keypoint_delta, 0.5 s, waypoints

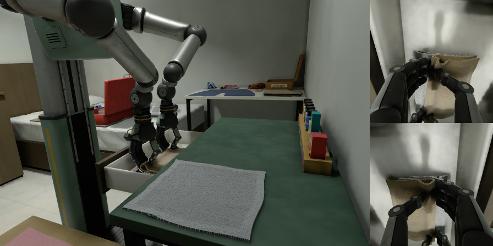R -159 342 797, -2 100 1, -92 -2 40, 17, tips 0 -19 145, 23 17 147, 0 17 147, -23 16 147. L -87 343 950, -2 100 1, 92 3 -40, 16, tips 0 18 145, 23 -16 147, 0 -16 147, -23 -16 147. Base. Camera 1121, -1 25 97, 100 5 0

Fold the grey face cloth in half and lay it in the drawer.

R513502494457503519450485522t500497500i500502500m500502500r500502500 L513502495458503515449485519t500503500i500497500m500496500r500497500 B500500500
